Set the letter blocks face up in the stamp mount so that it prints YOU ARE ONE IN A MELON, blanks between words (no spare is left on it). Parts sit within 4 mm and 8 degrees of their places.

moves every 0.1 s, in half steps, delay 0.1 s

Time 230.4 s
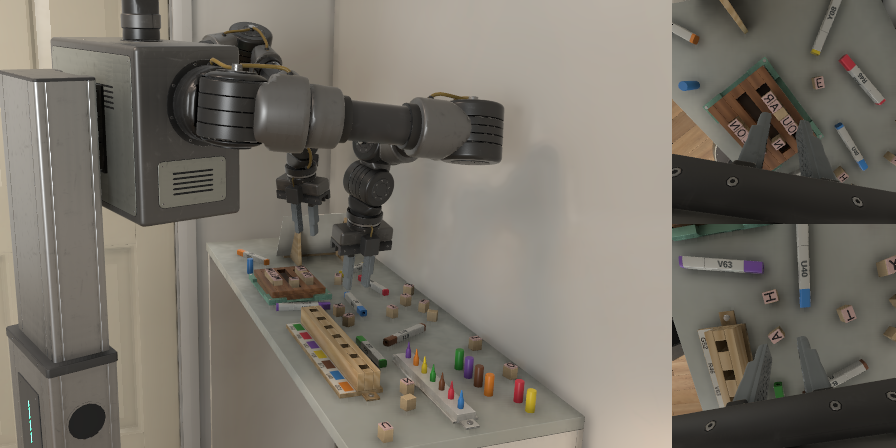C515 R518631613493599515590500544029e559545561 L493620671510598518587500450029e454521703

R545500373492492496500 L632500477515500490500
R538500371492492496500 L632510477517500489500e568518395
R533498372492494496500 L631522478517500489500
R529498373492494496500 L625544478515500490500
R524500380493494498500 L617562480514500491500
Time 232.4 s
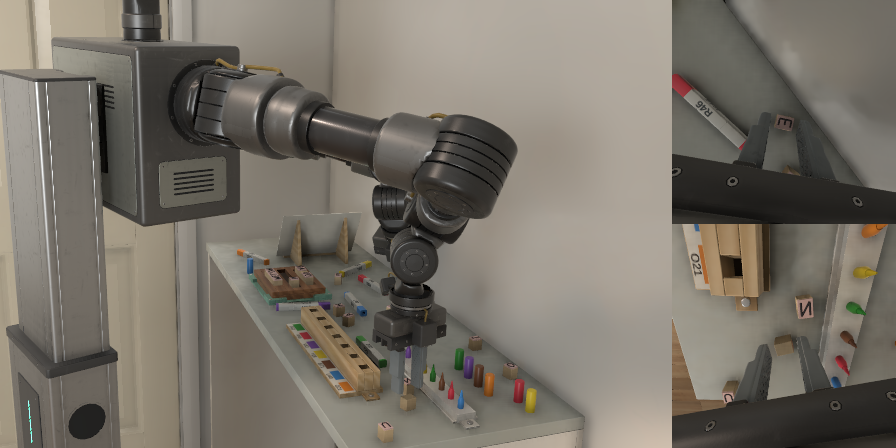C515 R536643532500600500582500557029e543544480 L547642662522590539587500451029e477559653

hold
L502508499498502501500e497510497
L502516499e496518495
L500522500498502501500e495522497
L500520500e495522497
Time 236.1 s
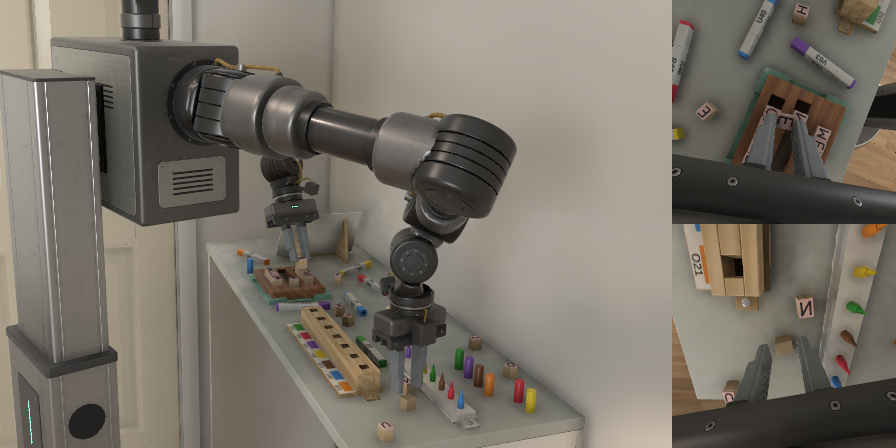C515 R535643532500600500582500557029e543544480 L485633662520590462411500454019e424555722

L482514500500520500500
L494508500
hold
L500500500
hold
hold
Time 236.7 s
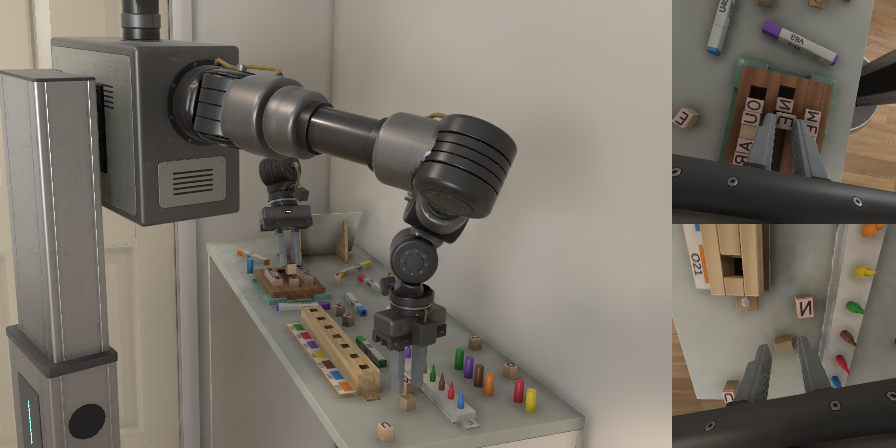C515 R535643532500600500582500557029e543544480 L482636662515590459406500466019e423556723

R499508498500498500500 L501506502
R500516497501496502500 L503514500497500500500
R500522497501496502500 L502518499
R502522499 L500518500
R500516500500498500500 L499516498
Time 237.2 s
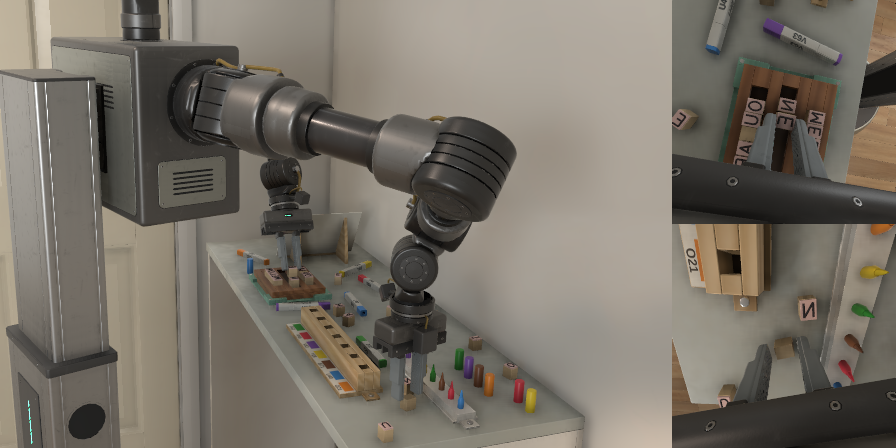C515 R536646532500600500581500559029e543545479 L482638662515590458406500466019e423557722

R498508501500498500479 L500514497
R497502500500500500500 L500514497
R500500500 L502512499
R500500500 L502510499
L502506499
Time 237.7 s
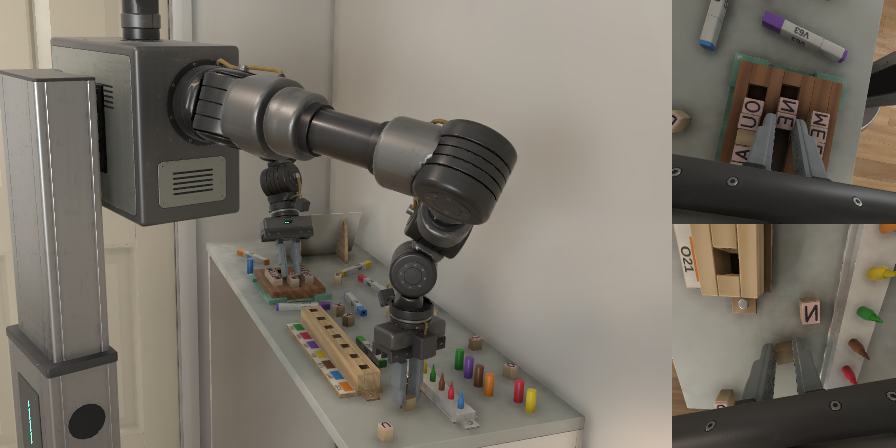C515 R535648532500600500581500559019e544546480 L482642661515590458406500466019e423560722

R500500500 L499504498
hold
hold
hold
L500500500500500500510
L500500500500500500507
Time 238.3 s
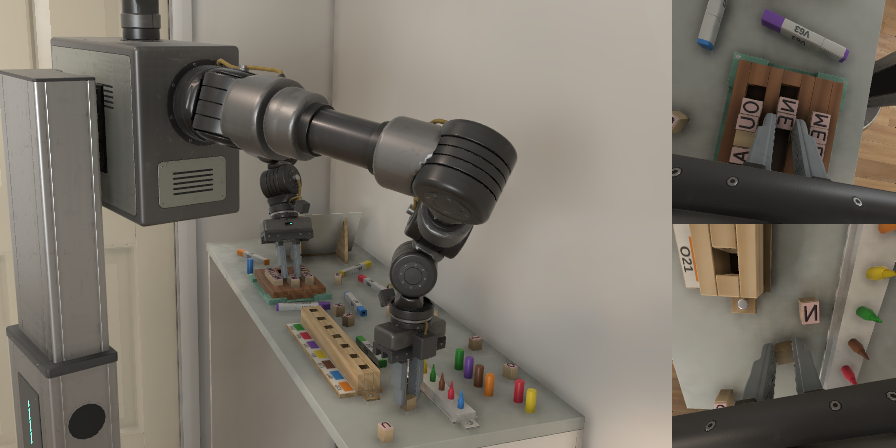C515 R535648532500600500581500559019e544546480 L482643661515590458406500466019e423560721

hold
hold
R500494500 L500494500
R500482500 L500482503502498499500
R500460500 L494460515503492500503
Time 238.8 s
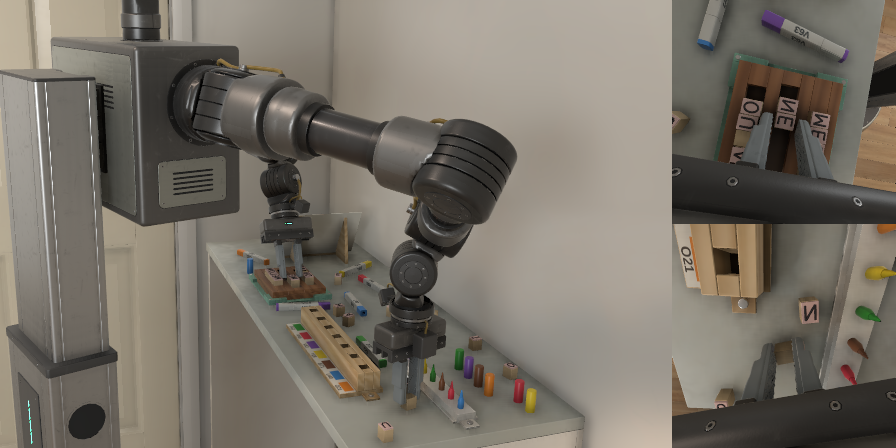C515 R536647532500600500581500559019e543546480 L482642661515590458406500466026e423560721

R497434503 L485434539507480502500
R497428521 L474414572512466505500
R496446548499502498500e535484544 L463406602516450510500
R495472583497504500500e565496595 L456406621519440516500
R492490617498506501500e579498640 L455408630518436519500
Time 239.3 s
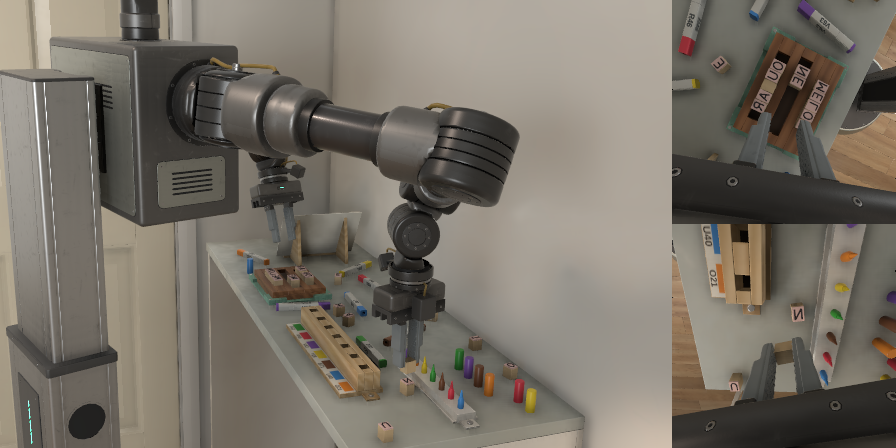C515 R535633538501600500581499558019e545541481 L476623677521594473419500441029e414547728

R489498638500508500500e577496671 L456418634518434521500e449402514
R485500644500508500500e562490681 L455432632517434523500e461390504
R479500639500508500500e541490678 L454466631512436524500e476408497
R474498640500508500500e522480678 L452508629511436525500e489452496
R469500639502508499500e506484671 L456548616508442522500e503486497
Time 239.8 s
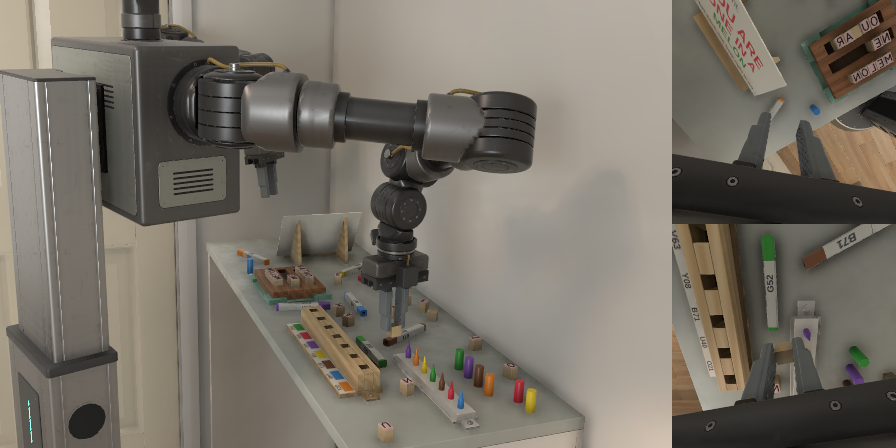C515 R531633572500600499585500553019e561540523 L464607711511599495465499406029e401523731

R466500639502508499500e491492657 L468576592506454519500e516518500
R459500637501508502500e478502647 L481576561503470513500e517528501
R452500632501508502500e466506642 L489556527
R444500626500508500500e456506637 L498528507
R437498624502508499500e446504632 L499510498
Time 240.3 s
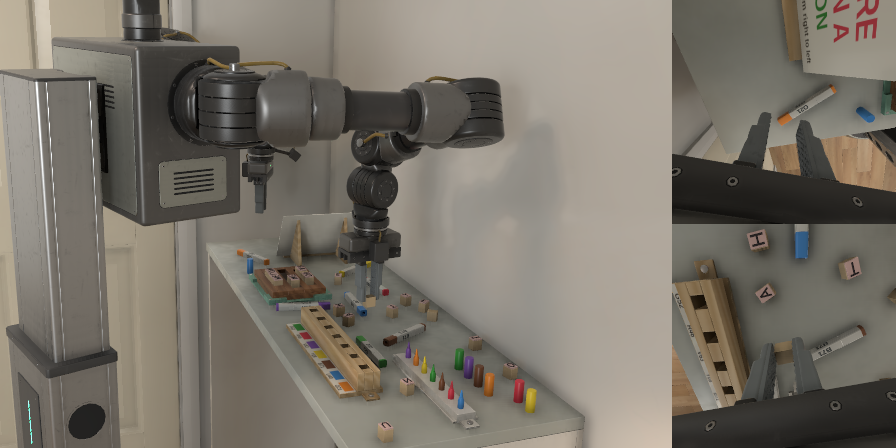C515 R521633608500600499589501546019e558538564 L458623728500600499493499400029e404526730

R432498621502506499500e435486628
R426500623503506500500e426482623
R422500621500508500500
R416500618500508500500
R412500616502508499500
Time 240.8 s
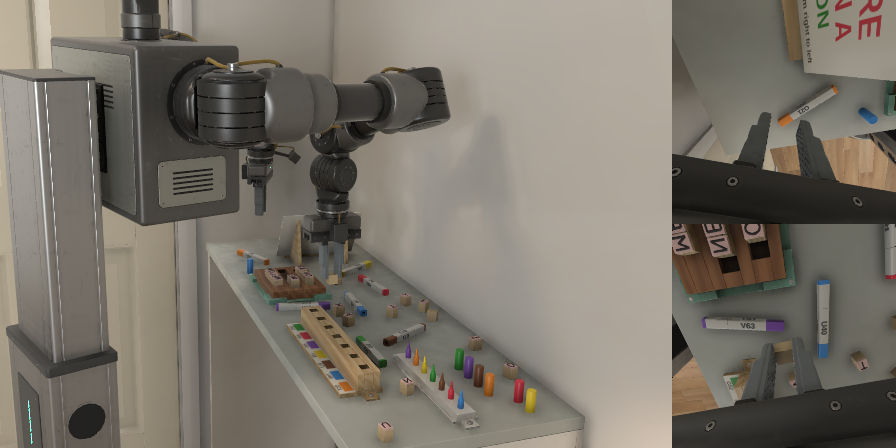C515 R502633639500600499592501540019e540536597 L458623728500600500493500400029e404527730

R411504612503508500500
R419510600503506500500
R434520580502504499500 L500500500500498500500
R457522552502504499500
R481516524
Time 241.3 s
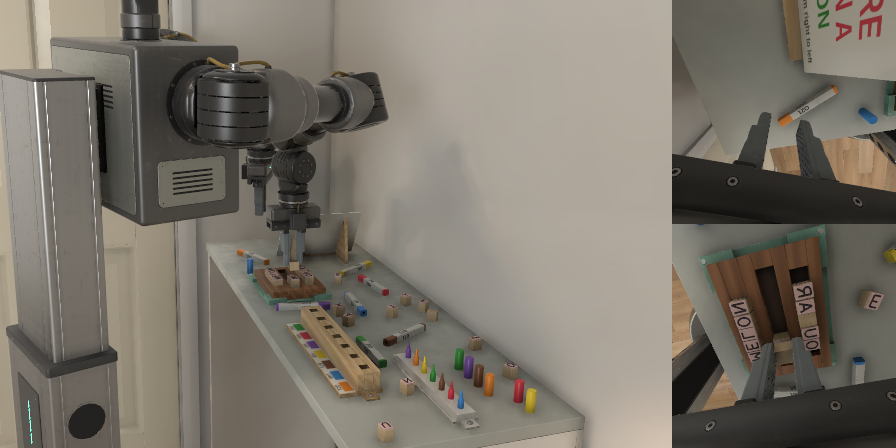C515 R481636664500600499594500535019e515541618 L458623728500600500494500400029e404527730

R498508507
hold
hold
hold
hold
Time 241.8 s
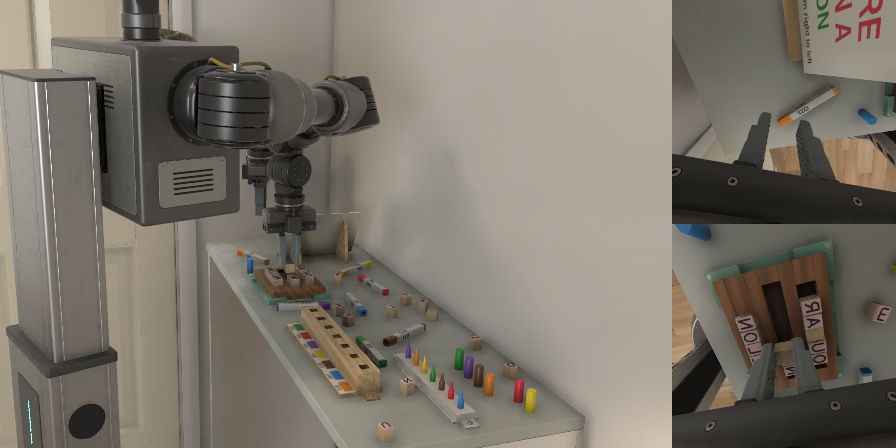C515 R480637666500600500594500534019e510543620 L458623727500600500494500400029e404527730

R500506500
R502510499
R502516499
R502516499
R500516500
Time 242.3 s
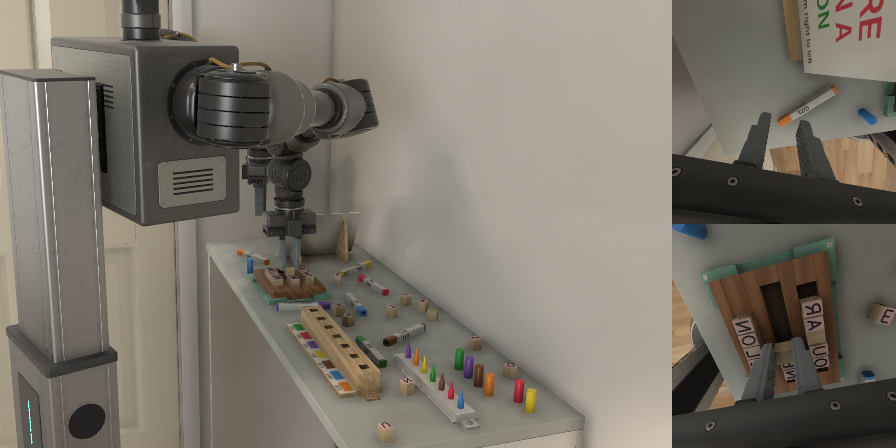C515 R480640666500600500594500534019e510544620 L458623728500600500494500400029e404527730

R502514499
R500514497
R502512496
R500510497
R500506497
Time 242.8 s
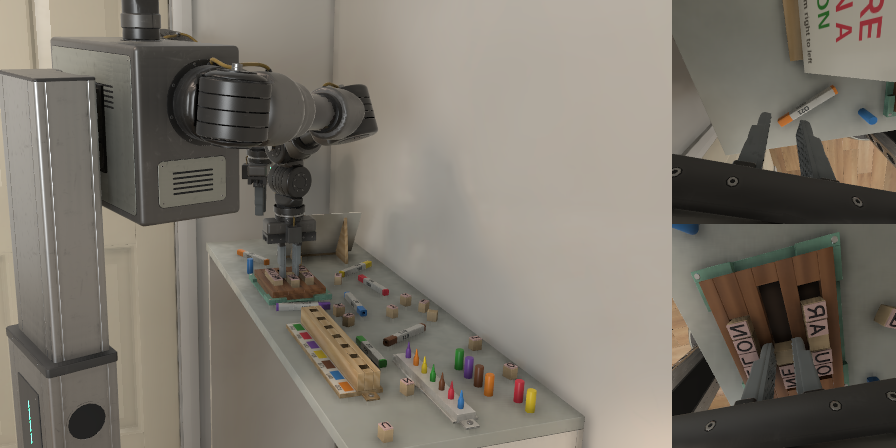C515 R481643666500600500594500534019e510547620 L458623728500600500494500400029e404527730

hold
hold
R500502500498498501510
R500502500498498501507
R500500500500500500500
hold
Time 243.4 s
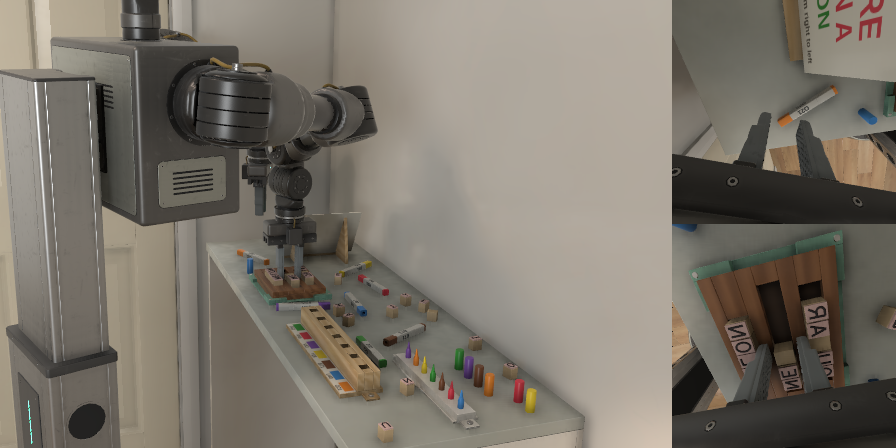C515 R481644665500600499594500535026e510547620 L458623728500600500494500400029e404527730

R502492499 L503492495
R502482496 L511482488
R514466488501506502500 L531460469
R531454474504516502500 L556432442
R558456454508526504500 L579422417e573448472
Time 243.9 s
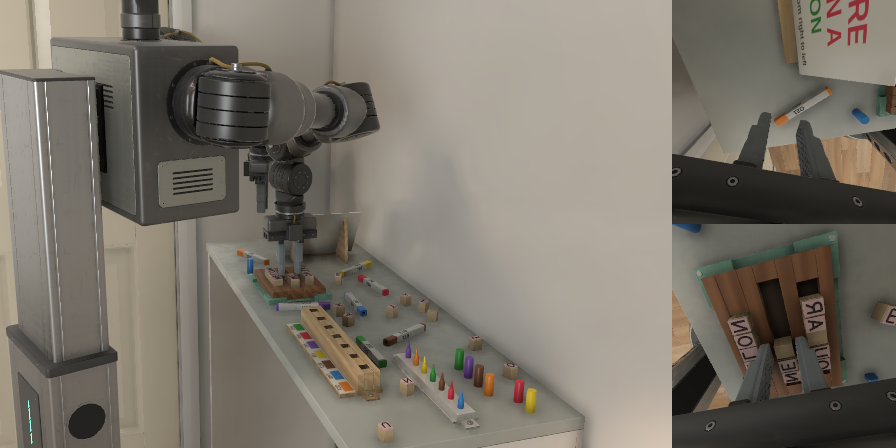C515 R481641665500600500594500533026e512545619 L461620725500600500494500400029e406525730

R584474429511538504500 L593432403e593438458
R601492415513546502500 L596468397e611464448
R605498414514550501500 L599510398e612498447
R605500414516550500500 L598552399
R604502415514550498500 L596578403499502498500
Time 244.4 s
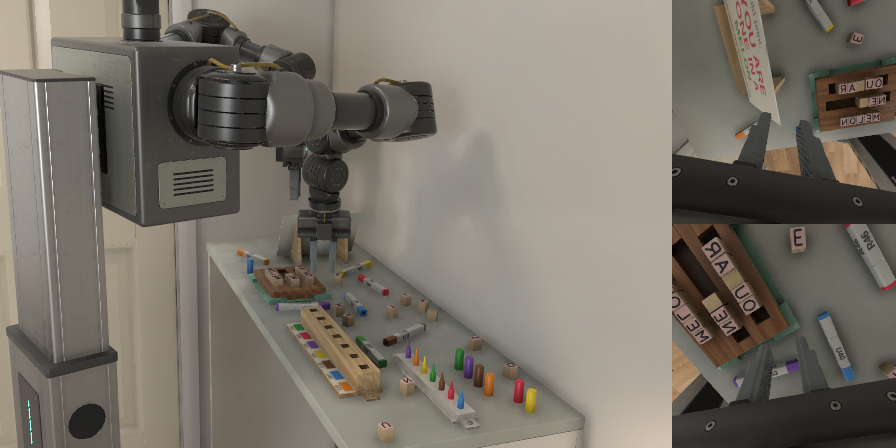C515 R502634647500599510600500500026e539543598 L484608701500600500494500400029e430515719

R602502413513550497500e573502378 L590592405
R604502412513550497500e558498380 L586596409
R604500412513550494500 L568596429
R604500412512550492500 L542594457
R602500413512550490500 L519580482
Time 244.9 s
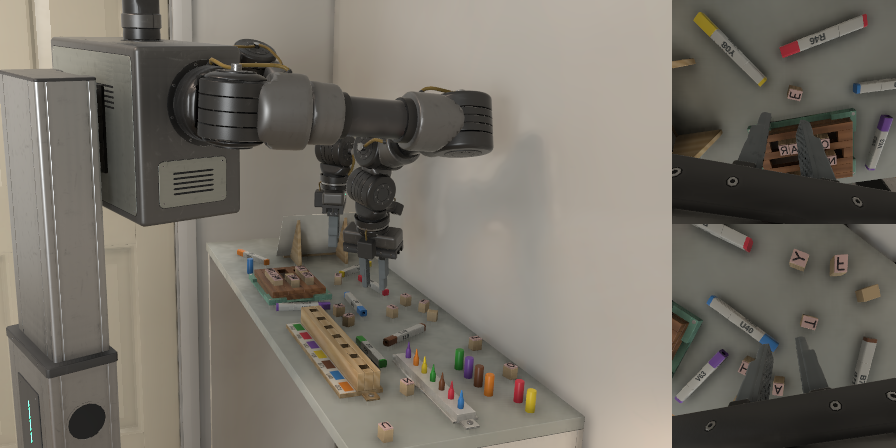C515 R529635625510597521590501456026e557543567 L506631678500600500493500400029e457533701

R602500416512550490500 L503554497
R604500415509550489500e513498395 L498530504
R605498414509550489500e505496401
R600504418508548488500e501500415 L500502500
R590512424505544488500e498506433
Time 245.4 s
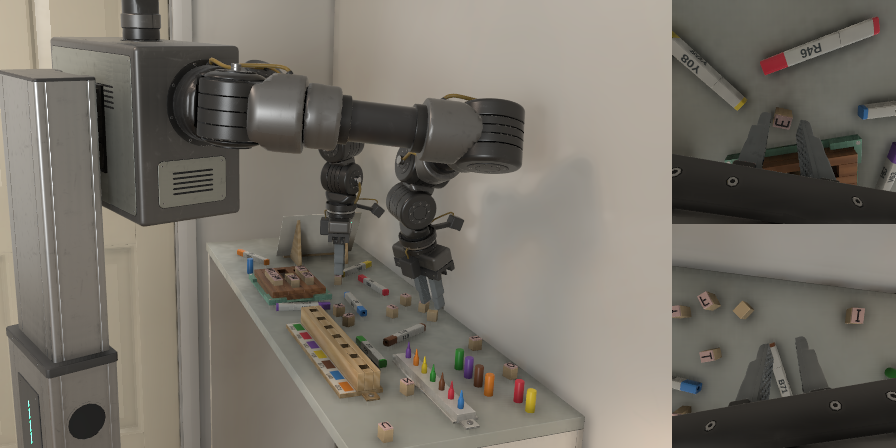C515 R557635603528593522562500421026e562544538 L508643676500600500493500400029e460542697

R570524441504534489500e495514454
R541536465502520493500
R518538484502510496500
R506528495
R502516499
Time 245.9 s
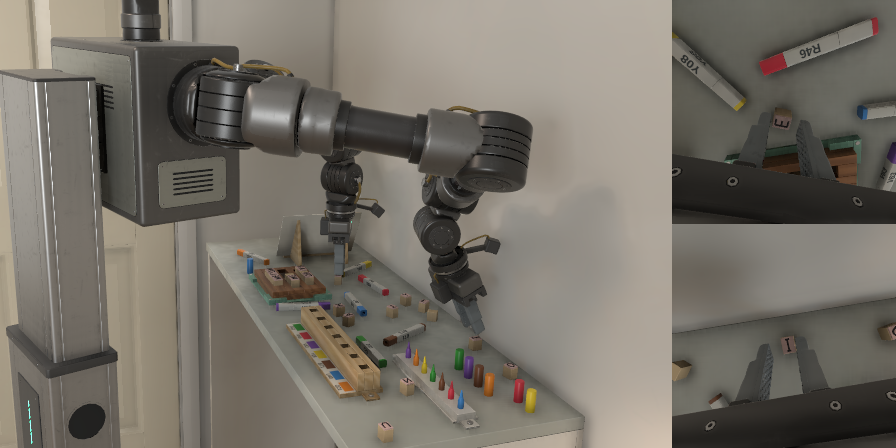C515 R572641590540590517539500408026e561548527 L509643676500600500493500400029e460542697

hold
hold
hold
hold
L501508502
L503514503
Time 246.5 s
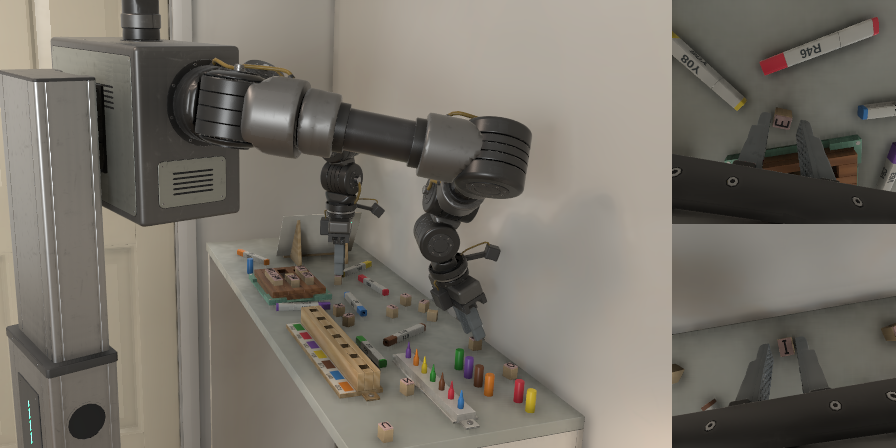C515 R572643590540590517539500408026e561549526 L509643676500600500493500400029e460542697

L504520502501500502500
L503522500
L500516500
L498508501
hold
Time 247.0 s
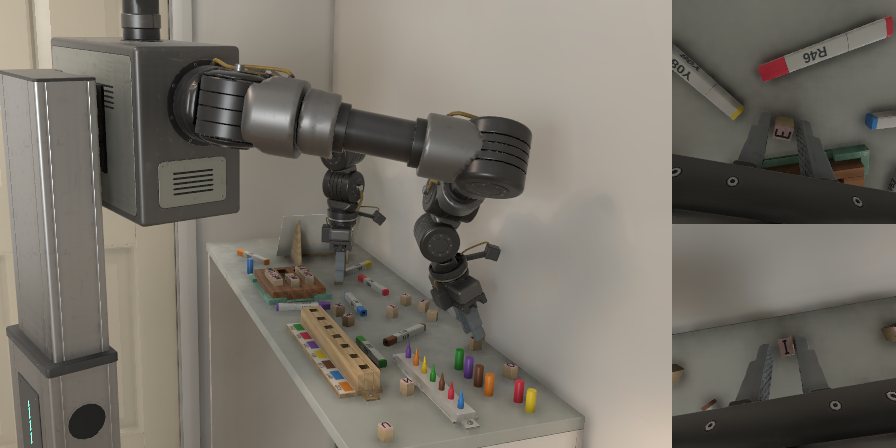C515 R572643590540590517539500408026e561549526 L509648676500600500493500400029e461545695

hold
L500500500500500500479
hold
hold
hold
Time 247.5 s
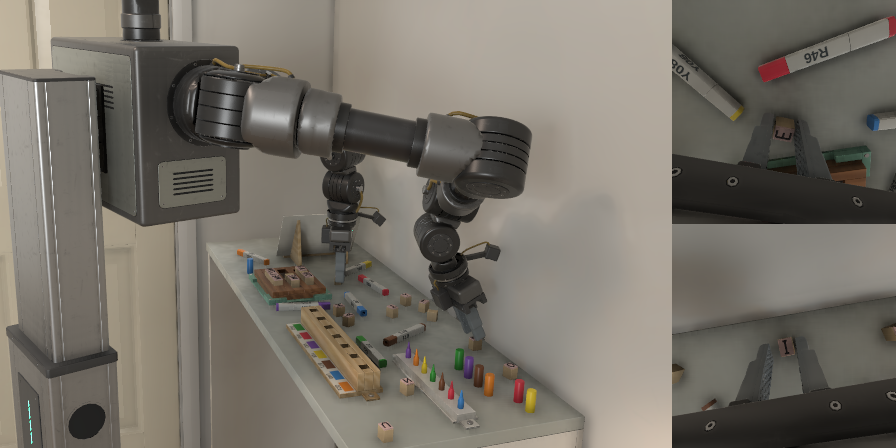C515 R572643590540590517539500408026e561549526 L509648676500600500493500400019e461546695

hold
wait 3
L500488500
L498472501
L496446501499492498500
L490430501497482500500
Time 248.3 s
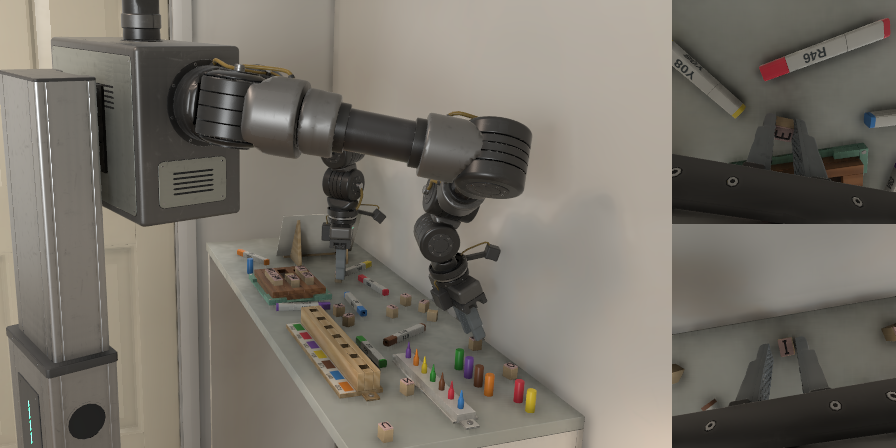C515 R572643590540590517539500408026e561549526 L509645677500600500493500400019e461544696

L480434504498458501500
L470456507498432501500
L461480510500412500500
L457494511500404500500e470502533
L455502509498400501500e471506530
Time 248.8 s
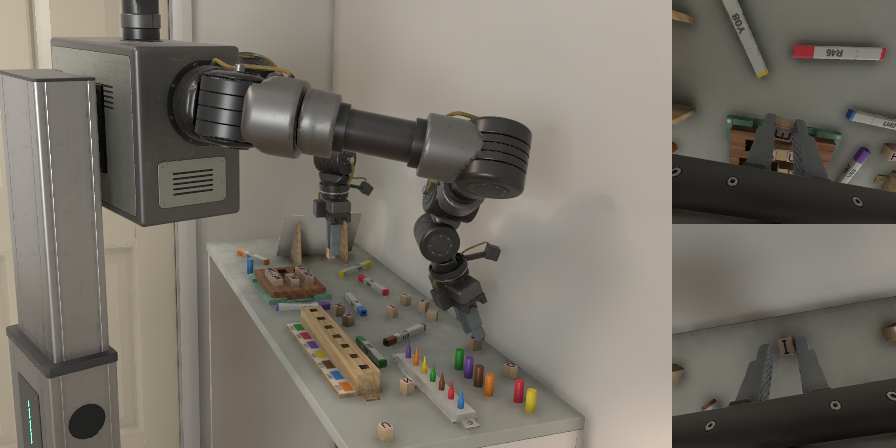C515 R572643590540590517539500408026e561549526 L503632678501600500537499407019e454538704

L455500509498398501500e466510531
L455502509498396501500e471500527
L457500511500398500500e474496525
L455504509500400500500e471508525
L455508509498402501500e474504522
